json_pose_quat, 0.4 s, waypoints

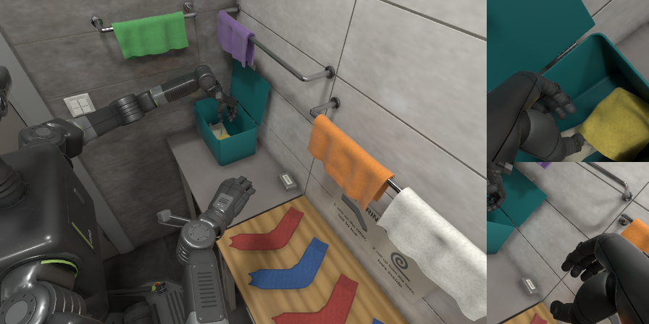R 426 -69 1145, 45 35 -82, 65 50 57, 41, tips 14 19 125, 21 75 126, 4 75 126, -12 76 121, -28 78 109. L 607 414 1008, -17 0 -99, -99 0 17, 27, tips 15 -25 125, 21 -68 125, 4 -68 125, -12 -68 121, -28 -70 109. Base. Camera 250 -476 1755, 30 61 -73, 90 -44 0
{"right": {"position": [0.426, -0.069, 1.145], "rotation": [0.131, 0.418, 0.857, 0.271], "gripper": 0.041, "thumb": [0.014, 0.019, 0.125], "index": [0.021, 0.075, 0.126], "middle": [0.004, 0.075, 0.126], "ring": [-0.012, 0.076, 0.121], "little": [-0.028, 0.078, 0.109]}, "left": {"position": [0.607, 0.414, 1.008], "rotation": [0.059, 0.704, -0.705, -0.060], "gripper": 0.027, "thumb": [0.015, -0.025, 0.125], "index": [0.021, -0.068, 0.125], "middle": [0.004, -0.068, 0.125], "ring": [-0.012, -0.068, 0.121], "little": [-0.028, -0.070, 0.109]}, "base": [0.000, 0.000, 0.000]}

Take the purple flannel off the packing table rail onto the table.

{"right": {"thumb": [0.015, 0.019, 0.125], "ring": [-0.012, 0.075, 0.121], "little": [-0.028, 0.077, 0.109]}, "left": {"position": [0.578, 0.432, 1.035], "rotation": [0.092, 0.701, -0.701, -0.092], "index": [0.021, -0.067, 0.125], "middle": [0.004, -0.067, 0.125], "little": [-0.027, -0.070, 0.109]}}
